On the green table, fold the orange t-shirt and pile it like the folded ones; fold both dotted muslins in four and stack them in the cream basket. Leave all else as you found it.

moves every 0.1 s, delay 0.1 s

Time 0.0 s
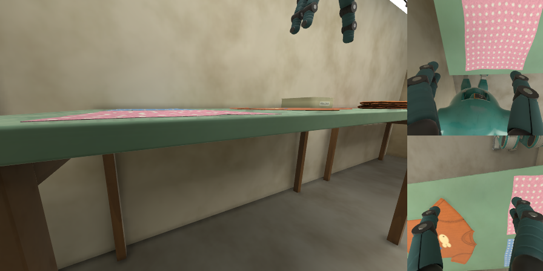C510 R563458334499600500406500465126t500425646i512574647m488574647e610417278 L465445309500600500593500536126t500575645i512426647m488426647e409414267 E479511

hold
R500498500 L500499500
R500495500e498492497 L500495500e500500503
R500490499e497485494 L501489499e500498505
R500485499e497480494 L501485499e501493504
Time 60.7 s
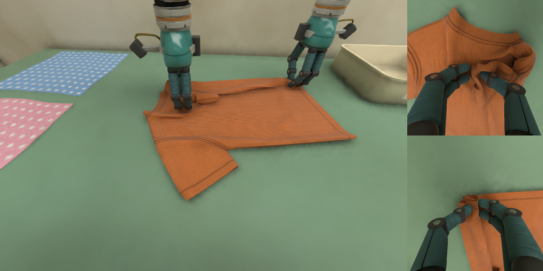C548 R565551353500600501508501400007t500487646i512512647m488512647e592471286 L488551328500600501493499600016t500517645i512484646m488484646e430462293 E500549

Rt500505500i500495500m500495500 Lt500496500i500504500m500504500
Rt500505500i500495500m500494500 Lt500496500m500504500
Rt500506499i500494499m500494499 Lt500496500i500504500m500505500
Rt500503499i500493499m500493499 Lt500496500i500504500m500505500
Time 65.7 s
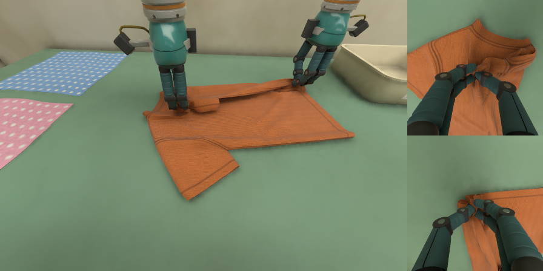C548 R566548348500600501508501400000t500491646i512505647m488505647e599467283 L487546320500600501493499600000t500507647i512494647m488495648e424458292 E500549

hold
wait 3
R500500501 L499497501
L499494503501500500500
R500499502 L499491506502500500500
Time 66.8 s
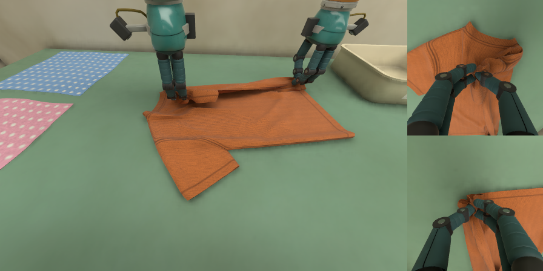C548 R565548348500600501508501400000t500491646i512505647m488505647e598467284 L486540324499600505493495600000t500507647i512494647m488495648e424453292 E500549

R499498503 L499485514503500500500
R499498504 L499486515504500500500m500519490
R499498504 L499487516504500500500
R499499503 L499489515504500501500
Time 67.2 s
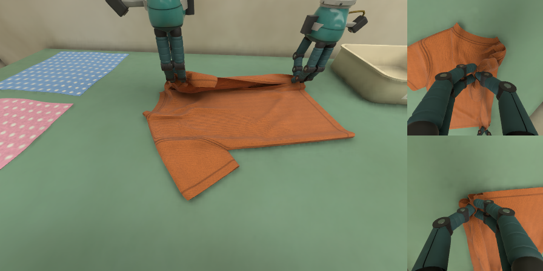C548 R565547350500600501508501400000t500491646i512505647m488505647e596467284 L486534331500599511493489599000t500507647i512494647m488495648e424450291 E500549

R500499503 L499490516504500501500
R500499503 L500492516505500500500
R499499504 L500492517505500500500
R499500504 L500493517505500500500
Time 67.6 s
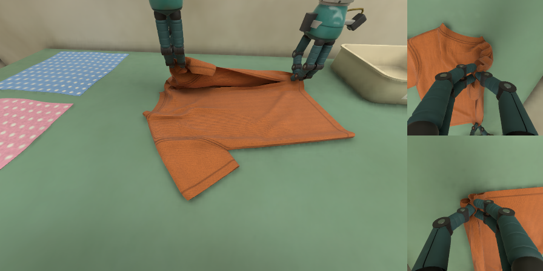C548 R565546351500600501508501400000t500491646i512505647m488505647e595467285 L485530337499599516493484598000t500507647i512494647m488495648e425449292 E500549

R500500503 L500493517506500500500
R500500503 L499494518506500501500
R499499503 L499494519506500501500
R499499503 L499495519506500500500
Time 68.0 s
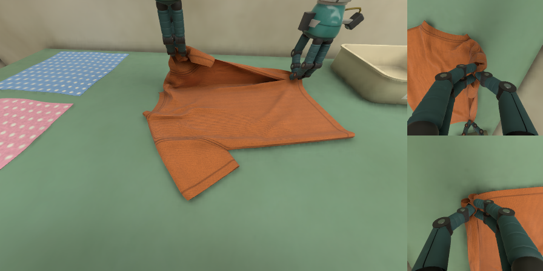C548 R565546353500600501508501400000t500491646i512505647m488505647e593468286 L485526346498597525493475597000t500507647i512495647m488495648e427448292 E500549

R500500504 L499495519506500500500
R500500504 L500495519506500500500
R499500504 L500496520507500501500
R499500503 L500497521506500501500
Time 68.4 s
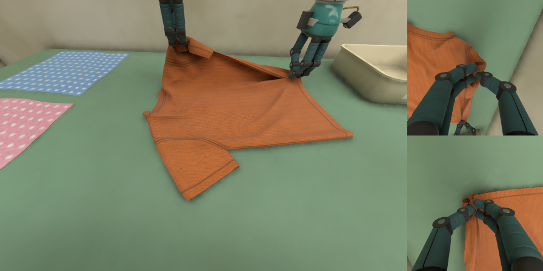C548 R565546354500600501508501400000t500491646i512505647m488505647e591468287 L485524355498594534493466594000t500507647i512495647m488495648e429448292 E500549

R500500503 L500497521506500500500
R500499503 L500498518505500500500
R499499503 L500499516505500501500
R500500502 L500500512504500500500
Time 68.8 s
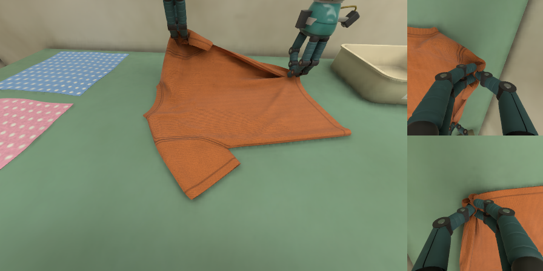C548 R564546356500600501508501400000t500491646i512505647m488505647e590468287 L485523362497591540493460591000t500507647i512495647m488495648e432449293 E500549

R500501502 L500500508
L500500504501500500500
R500500500 L500500501
hold
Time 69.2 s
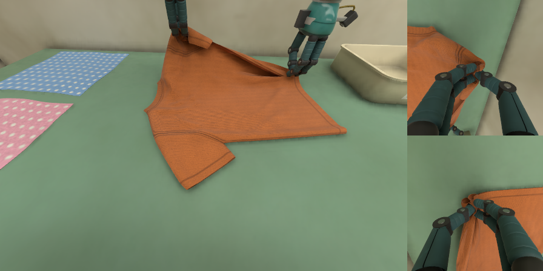C548 R564546356500600501508501400000t500491646i512505647m488505647e589469287 L485523366497590544494456590000t500507647i512495647m488495648e433451293 E500549

hold
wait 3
L500502500
R500501501 L500505500499500500500
R500502501 L499508500
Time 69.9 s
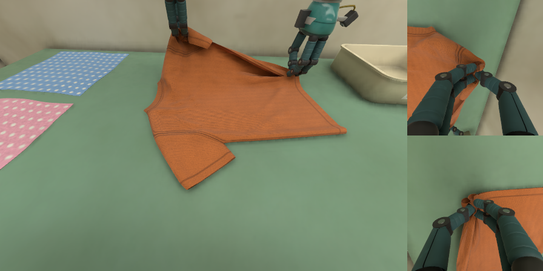C548 R564546356500600501508501400000t500491646i512505647m488505647e589469287 L485523366497590544494456590000t500507647i512495647m488495648e433451293 E500549

R500503501 L499510501499500500500e503503500
R500503502 L499511501499500500500
R500503502 L500511500498500500500
R500503501 L500510498497500500500
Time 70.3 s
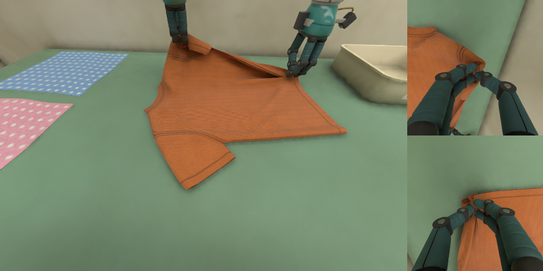C548 R564547357500600501508501400000t500491646i512505647m488505647e588469288 L484527367497591542494458590000t500507647i512495647m488495648e434453293 E500549

R500503501 L501506497496500500500
R501502501 L501504493495500500500
R501502501 L501504489495500499500
L501503485495500499500
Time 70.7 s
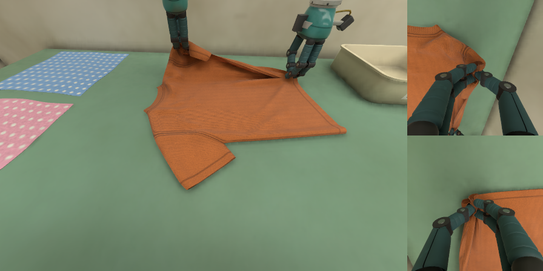C548 R564548357500600501508501400000t500491646i512505647m488505647e587470288 L485531364497593536494464593000t500507647i512495647m488495648e435455293 E500549

R500501501 L500502483494500500500
L501502483494500500500
R500501500 L502502484494500499500
L501504485495500500500
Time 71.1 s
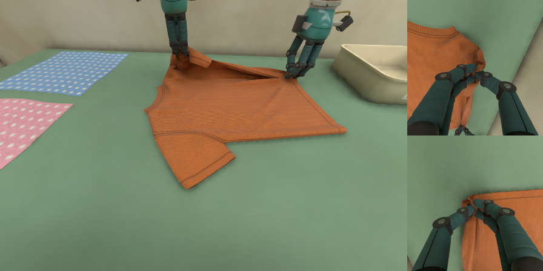C548 R564548358500600501508501400000t500491646i512505647m488505647e586471288 L485532357498596528493472596000t500507647i512495647m488495648e433454293 E500549

R500501500 L500505486495500500500
L501506487495500500500
R501501500 L501506488495500500500
L501507488495500499500
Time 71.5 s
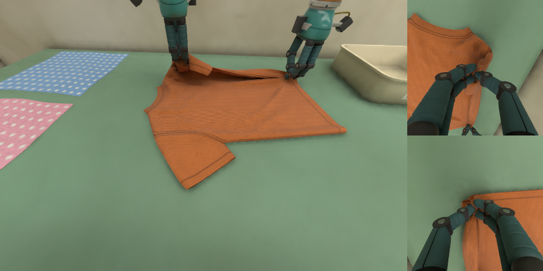C548 R564549358500600501508501400000t500491646i512505647m488505647e586471288 L486534351498598522493478597000t500507647i512495647m488495648e432455293 E500549

L501507488495500499500
L500508488495500500500
L501509488495500500500
R500501500 L501509489495500500500
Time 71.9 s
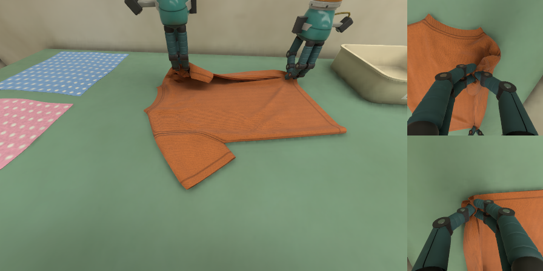C548 R565549358500600501508501400000t500491646i512505647m488505647e586471288 L486538345499599514493486599000t500507646i512495647m488495648e431457293 E500549

L501508490495500499500
R500501500 L501509490495500499500
L500510490496500500500
L500510491497500500500
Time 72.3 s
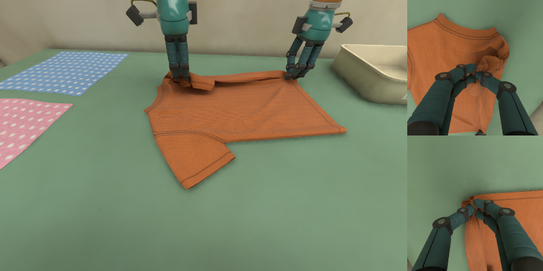C548 R565549358500600501508501400000t500491646i512505647m488505647e586471288 L486541341500600507493493600000t500507646i512495647m488495648e431459293 E500549

L501510491497500500500
L501509493497500500500
R500501500 L500508494497500500500
L500506496
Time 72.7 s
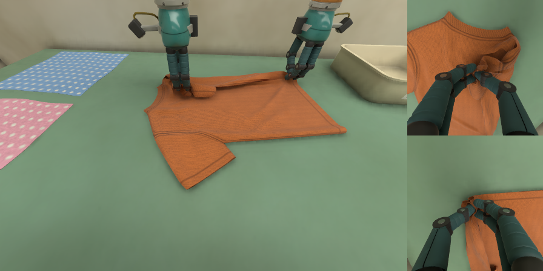C548 R565549358500600501508501400000t500491646i512505647m488505647e586471288 L487546337500600502493498600000t500507646i512494647m488495648e432462293 E500549

L501504497499500500500
hold
hold
hold
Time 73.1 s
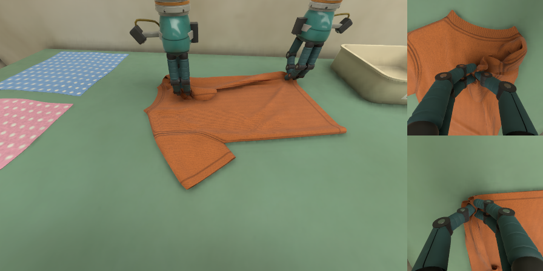C548 R565549358500600501508501400000t500491646i512505647m488505647e586471288 L487547336500600500493500600000t500507646i512494647m488495648e432463293 E500549

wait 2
R500500499t500520489i500486492m500486492 L500500499t500480489i500514493m500516492
R500500498t500505495i500500497m500500497 L500499497t500496495i500499497m500501496
R501500498t500486499i500517499m500517499 L500499497t500515499i500483500m500484499
R501500497t500479500i500522500m500522500 L500500497t500522499i500478500m500479499
R501499497t500478501i500522501m500523501 L500500496t500523501i500479501m500478501
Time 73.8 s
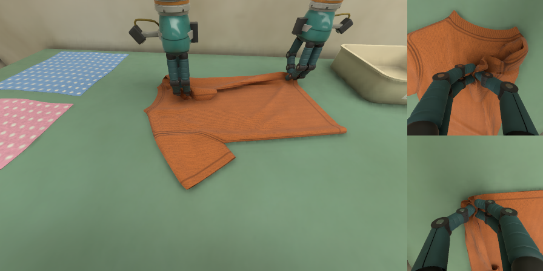C548 R565549357500600501508501400001t500490644i512509645m488508646e587471288 L487547335500600501493499600001t500509645i512490646m488492646e431462293 E500549

R500499498t500489500i500511500m500512500 L500499496t500511500i500489500m500488500
R500499498t500497500i500504500m500504500 L500499497i500496500
R500500497 L500500497m500499500
R500500497 L500500497
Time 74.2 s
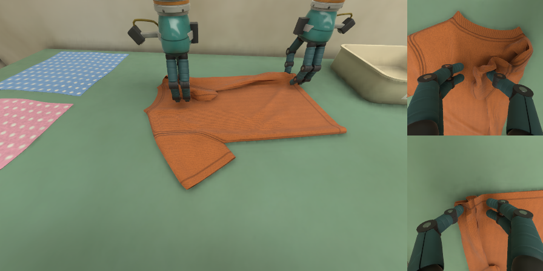C548 R565549356500600501508501400041t500470645i512528646m488528646e589470287 L487547333500600501493499600041t500530645i512471647m488472647e430462293 E500549

R500500498 L500499497
R500499498 L500499497
R500499497 L501500497
R500500497 L501500497
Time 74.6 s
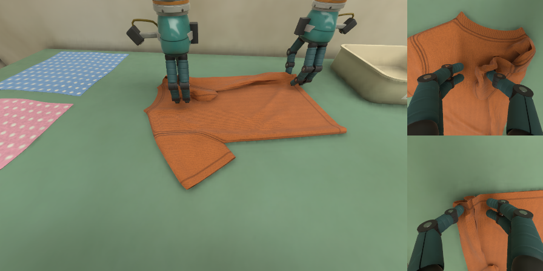C548 R565549355500600501508501400040t500471645i512528646m488528647e590470287 L487547332500600501493499600041t500529645i512472647m488472647e430462293 E500549

R500500497 L500500497
L500500498
L500500499
hold
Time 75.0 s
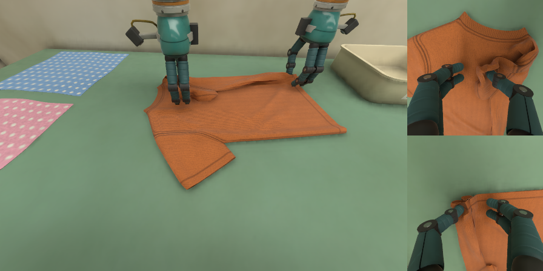C548 R565549354500600501508501400040t500471645i512528646m488528647e592470286 L487547331500600501493499600041t500529645i512472647m488472647e429461293 E500549

hold
R500495499 L500494499
R500488497 L500488497
R501481494 L500481494
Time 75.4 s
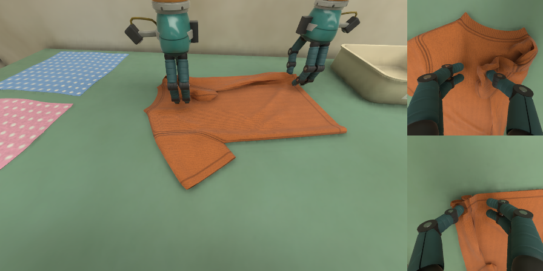C548 R565547353500600501508501400040t500471645i512528646m488528647e592469286 L487545330500600501493499600041t500529645i512472647m488472647e429461293 E500549

R501479490 L500477490
R501480487 L501478487
R501483484 L501483484
R502486479 L502486479
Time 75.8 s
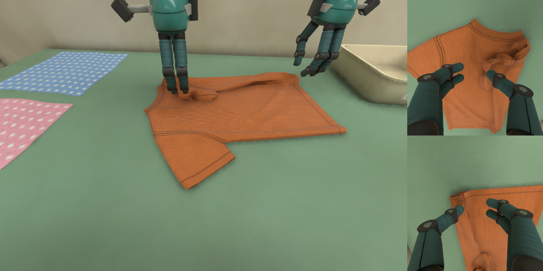C548 R565538348500600501508501400040t500471645i512528646m488528647e600462283 L487535325500600501493499600041t500529645i512471647m488472647e425453292 E500549

R502487475e521485488 L503487475e494485498
R502489471e521485486 L504488472
R502491469 L504490470
R503494468 L504493469
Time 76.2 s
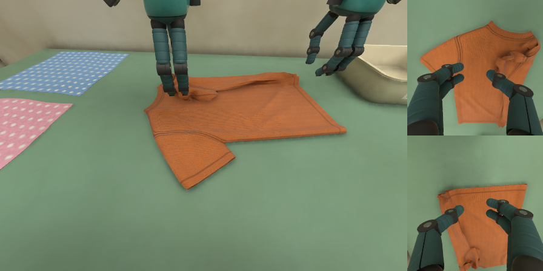C548 R566533338500600502508502400040t500471645i512528646m488528647e607457278 L489531315500600501493499600041t500529645i512472647m488472647e423449291 E500549

R502497469 L504497469499500500500
R502499471 L504499471
R502501472 L505500472
R503504471 L505503472
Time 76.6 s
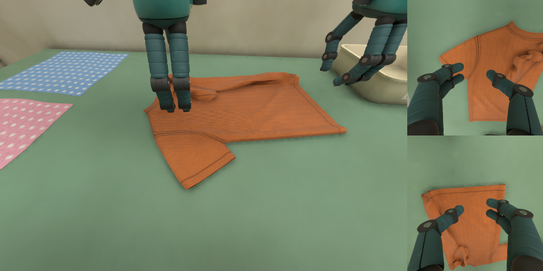C548 R567532324500600502508502400040t500471645i512528646m488528647e616454271 L491529301500600501493499600041t500529645i512472647m488472647e422446290 E500549

R503506472 L505506472
R503508473 L505508473
R502508475499500501500 L505509475
R502507480 L504508480
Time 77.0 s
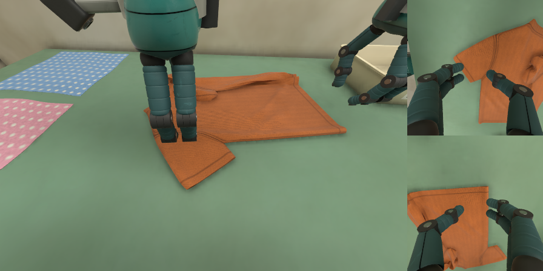C548 R569535312500600502508502400040t500471645i512528646m488528647e622453265 L493532289500600501493499600041t500529645i512471647m488472647e423446291 E500549

R501506487 L503506486
R501503494
R500501498
L500500500
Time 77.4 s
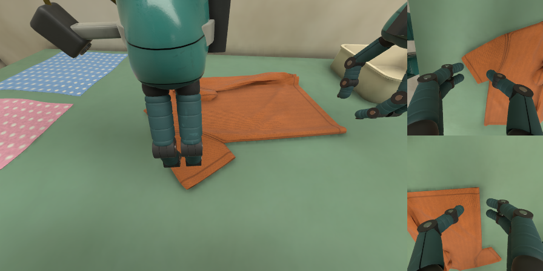C548 R569537307499600501508501400040t500471645i512528646m488528647e624453261 L494534285500600501493499600041t500529645i512472647m488472647e425448291 E500549

Le501497500
hold
hold
R500501500t500504500i500496500m500496500 L500502498t500496500i500504500m500504500
R501503499501500500500t500512500i500489500m500488500 L501504496501500500500t500490500i500505500m500505500
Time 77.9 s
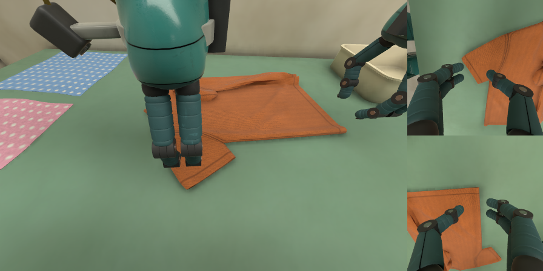C548 R569537307499600501508501400040t500471645i512528646m488528647e624454262 L494534284500600501493499600041t500529645i512472647m488472647e426447291 E500549

R501505498502500500500i500489500 L501506493502500500500t500496500i500505500m500505500
R501506497502500500500t500505498i500496499m500496499 L501508491502500500500t500496500i500505500m500505500
R501507497502500500500t500503500i500498500m500497500 L500510490502500500500t500497500i500505500m500505500
R501508497503500500500t500504499i500497499m500497499 L500510491502500500500t500498500i500501500m500501500
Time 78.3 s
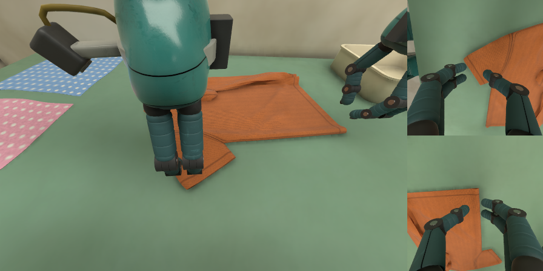C548 R569539307499600503508503400020t500481645i512519646m488518646e625455261 L494537281500600503493497600028t500523645i512478647m488478647e428449292 E500549

R501508497t500512497i500491498m500491498 L500510492502500500500t500492498i500506498m500506498
R500508498502500500500t500500501i500500501m500499500e501500499 L500511493502500500500t500497499i500503499m500503499
R500509499503500500500t500505498i500496499m500495499 L500511494503500500500t500492497i500507498m500507498
R500509499503500500500t500495502i500502501m500503501 L500511495503500500500t500500501i500500501m500500501
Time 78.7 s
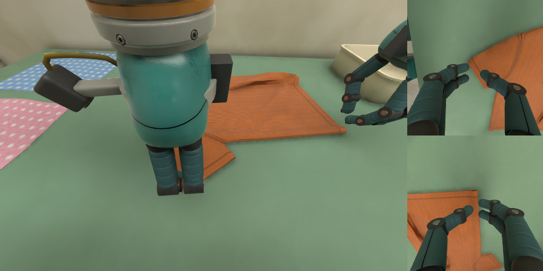C548 R570542306499600506508506401008t500488644i512514645m488513645e625455260 L494541278500600506493494600018t500517644i512482646m488482646e429452292 E500549

R501510498502500501500i500501501 L500511496502500500500t500496500i500503500m500503500
R500510499502500501500 L500511498502500500500t500505502i500497501m500497501
R500511499 L500511499i500498501e506505501
R500512500 L500512500
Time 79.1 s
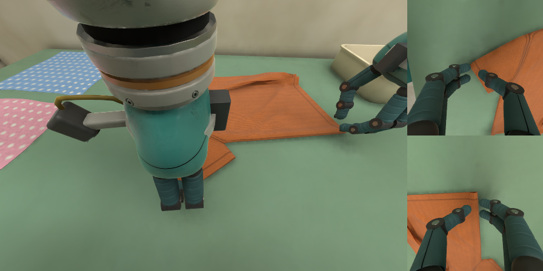C548 R570547305499599510508511401015t500484645i512516647m488515646e626458259 L494547277500600510493490599016t500516645i512483646m488483646e432456293 E500549

R500512500 L500512501
R500512500 L500512500
R500510500 L500510500
R500506500 L500506500
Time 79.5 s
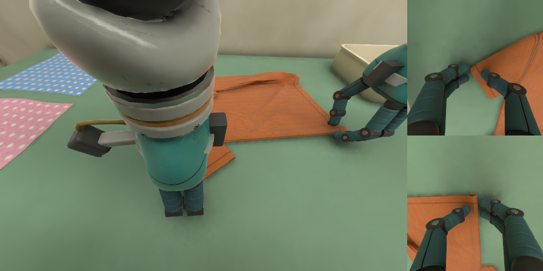C548 R570551305499599510508510401015t500483645i512516647m488516646e625460260 L494551277500600510493490599020t500519645i512482647m488482646e433459293 E500549

R500504501 L500503500
hold
Rm500501501 Lm500499501
Ri500501501 Li500498501
Rt500504500i500498501m500498501 Lt500496500i500502501m500502501
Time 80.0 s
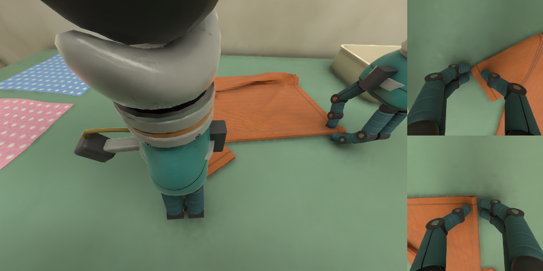C548 R570552305499599510508510401015t500483645i512515646m488515646e625461261 L495552277500600510493490599019t500519645i512483646m488483646e433460293 E500549

R500504502t500505500i500497501m500497501 L500502503i500503501m500503501
R500504503501500500500t500505500i500497501m500497501 L500502504t500495500i500503501m500504501
R500504504t500505500i500496501m500496501 L500503506t500496500i500504500m500504500
R501504505t500505500i500496501m500496501 L499503506t500496500i500504500m500505500
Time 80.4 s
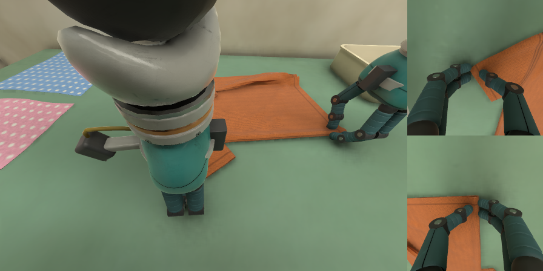C548 R570552306499599510508510401007t500488646i512512646m488512646e625461261 L495552277500600509493491599012t500515645i512486646m488486646e433460294 E500549

R501504505t500505500i500496501m500496501 L499503505t500496500i500504500m500504500
Rt500505500i500496500m500496500 L499502505t500496500i500504500m500504500
R500504503t500505500i500495500m500495500 L500502505t500496501i500503501m500504501
R501504503t500505500i500495500m500495500 L500502504t500496501i500503501
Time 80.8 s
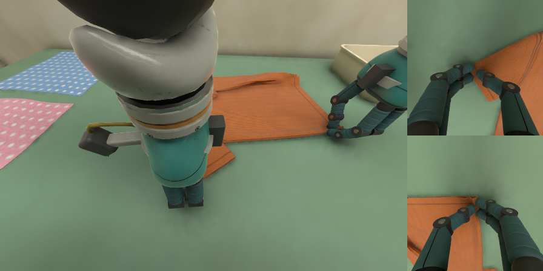C548 R570552307499599511508511401000t500494646i512508647m488508647e625461261 L494553279500600510493490599000t500509645i512491646m488491646e432460293 E500549

R501504503t500500499i500495500m500495500 L500502504t500496501i500504501m500504501
R501505503t500499499i500494499m500494499 L499503504t500495500i500505500m500505500
Ri500493499m500493499 Lt500495500i500505500m500506500
Rt500505499i500498499m500498499 L500503502500500501500i500506500m500506500
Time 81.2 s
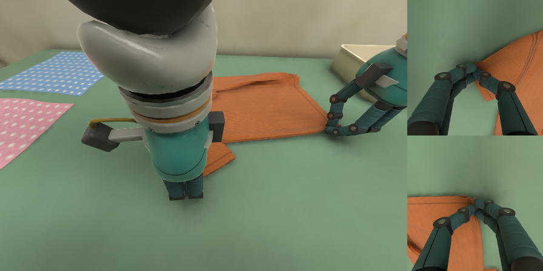C548 R570552308499599511508511401000t500492646i512505647m488504647e625461262 L494552280500599510493490599000t500504646i512495647m488495647e432459293 E500549

Rt500509497i500496498m500496498 Lt500497499i500503499m500503499
Rt500511496i500495497m500495497 Lt500493496i500506497m500506497
Lt500490495i500507496m500508496
Lt500491496i500507497
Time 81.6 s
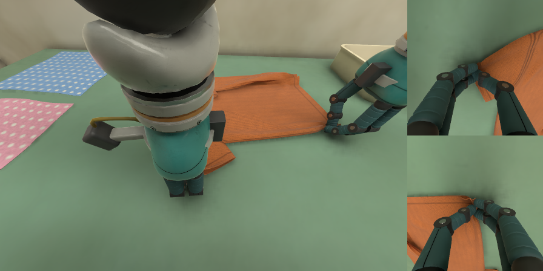C548 R570552308499599511508511401000t500494646i512506647m488504647e625461261 L494552280499599511493489599000t500501645i512497646m488498647e432459293 E500549

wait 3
Rt500514493i500489495m500491495 Lt500488494i500510495m500510495
Rt500520488i500484492m500485492 L500502499t500481489i500515492m500515492
R501502500t500521488i500483492m500485492 L500499500t500481488i500516491m500516491
R501500500 L500495500
R500497501 L500492501t500482489
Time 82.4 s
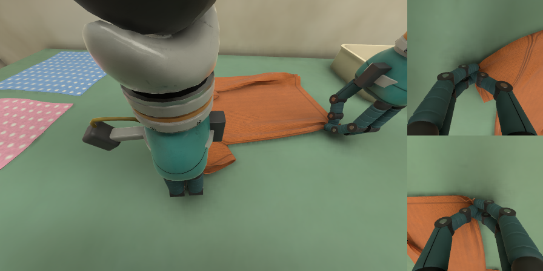C548 R570552308499599511508511401000t500496644i512505646m488500644e625461261 L494552280499599510493490599000t500499644i512498646m488499646e432459293 E500549

R500494501 L500490501
R500494501 L499490500
R500494500 L499490500
R500495500 L500491500
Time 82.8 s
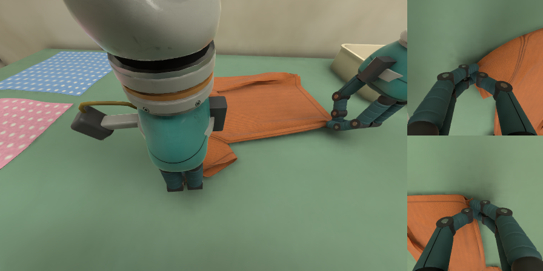C548 R570550308499599511508511401000t500500643i512498644m488501645e625459261 L494548280499599510493490599000t500499644i512499646m488500645e431455293 E500549

R500496501 L501493500
R500498501 Le501494500
L500499500
hold
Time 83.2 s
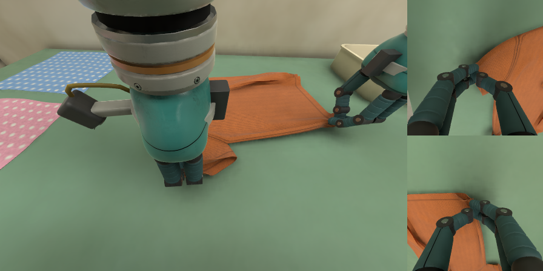C548 R570548308499599511508511401000t500500643i512498644m488501645e625459261 L494545280499599510493490599000t500499644i512499646m488500645e431454293 E500549

hold
hold
hold
R500501499
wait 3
R500500500 L500498501
R500498500 L500495502
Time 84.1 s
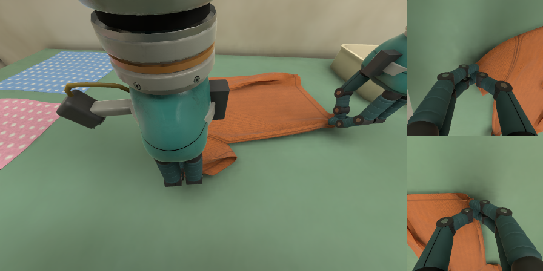C548 R570548308499599511508511401000t500500643i512498644m488501645e625459261 L494545280499599510493490599000t500499644i512499646m488500645e431453293 E500549

R500497501 L499492504
R500496501 L499490505
R500495502 L499487506
R500494503 L499485508
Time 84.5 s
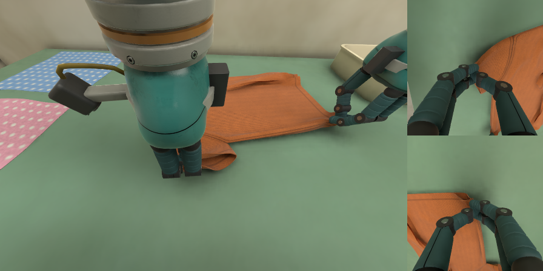C548 R570547309499599511508511401000t500500643i512498644m488501645e625458261 L494541282499599510493490599000t500499644i512499646m488500645e429450292 E500549

R500494504 L499484510
R499493504 L499483512
R499493505499500500500e497494504 L499483513
R500494506 L499483515
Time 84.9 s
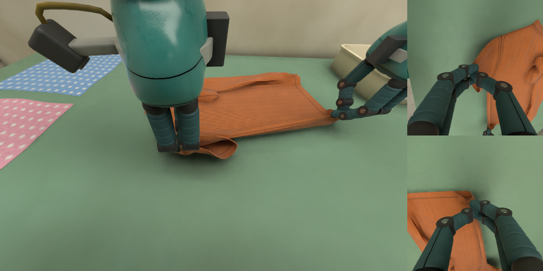C548 R569544310499599511508511401000t500500643i512498644m488501645e625457261 L494535286499599510493490599000t500499644i512499646m488500645e427446291 E500549

R499494507498500500500 L498484517
R499494508 L498485519
R499494509498500499500 L499487519e496490496
R500495510498500499500 L499488520e497491497
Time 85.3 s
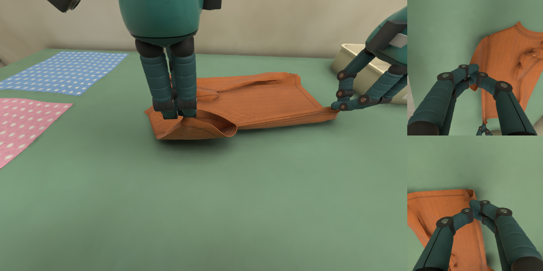C548 R569541313499600509508509401000t500500643i512498644m488501645e623455263 L493527293499599510493490599000t500498644i512499646m488500645e424442290 E500549

R499495509498500500500 L498489521
R500498508 L498492521
R499496511499500500500 L499491522
R499497511498500500500 L499493522
